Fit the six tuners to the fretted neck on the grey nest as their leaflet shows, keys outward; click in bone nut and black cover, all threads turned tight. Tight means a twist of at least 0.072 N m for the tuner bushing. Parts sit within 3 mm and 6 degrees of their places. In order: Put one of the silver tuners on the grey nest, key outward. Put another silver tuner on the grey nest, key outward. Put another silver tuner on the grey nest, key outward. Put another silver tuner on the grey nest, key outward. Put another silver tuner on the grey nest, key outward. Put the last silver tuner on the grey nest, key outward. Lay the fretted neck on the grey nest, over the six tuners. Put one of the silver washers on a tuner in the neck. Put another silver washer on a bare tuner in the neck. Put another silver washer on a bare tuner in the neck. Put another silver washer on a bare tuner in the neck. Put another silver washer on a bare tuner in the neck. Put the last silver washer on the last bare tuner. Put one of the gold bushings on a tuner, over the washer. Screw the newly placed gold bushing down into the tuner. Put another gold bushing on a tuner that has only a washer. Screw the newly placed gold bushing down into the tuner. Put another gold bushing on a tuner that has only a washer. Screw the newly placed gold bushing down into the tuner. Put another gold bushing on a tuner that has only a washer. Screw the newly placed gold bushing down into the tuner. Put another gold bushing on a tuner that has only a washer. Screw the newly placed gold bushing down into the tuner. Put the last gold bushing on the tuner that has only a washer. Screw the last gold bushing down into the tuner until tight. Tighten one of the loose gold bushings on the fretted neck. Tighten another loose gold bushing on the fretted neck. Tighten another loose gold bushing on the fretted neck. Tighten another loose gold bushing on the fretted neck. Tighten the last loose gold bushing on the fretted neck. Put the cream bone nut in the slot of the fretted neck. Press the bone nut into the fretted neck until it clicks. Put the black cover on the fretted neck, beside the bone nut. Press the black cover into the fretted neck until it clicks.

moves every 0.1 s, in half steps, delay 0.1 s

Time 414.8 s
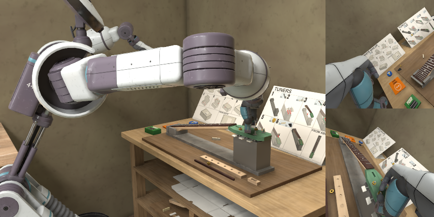C513 R580596566503600506529494595001t524543633i527574636m509555593e526518438 L478553721500600500407500464042t522484647i521399648m509445593e343529716

R502500504502462502500t500499500i500498499
R500502502502488502500t500502498i500496497m500500498
R498502500500516500500t500505497i501494496m500499496
R498502498500540500500t500506497
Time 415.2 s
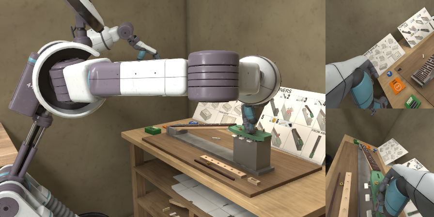C513 R580596566500600507504493600000t525543633i527571636m509555592e528525440 L478553721500600500407500464042t522484647i521399648m509445593e343529716

R498500496500552500500t500507497i501493497m500500496
R498500496500554500500m500500496
R498502498500552500500m500500496e490460495
R498502498500550498500m500500496
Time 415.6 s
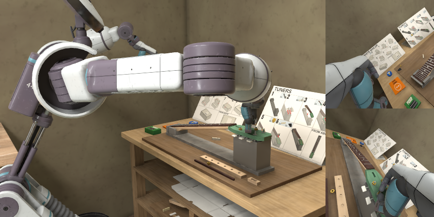C513 R580596565502600507536493593000t524544633i527572636m509554587e525520437 L478552721500600500407500464042t522484647i521399648m509445593e343529716

R498502498498552498500
R498502498498556498500m500500496e504496504
R498502498500560498500
R498502498500564498500m500501497e516498524
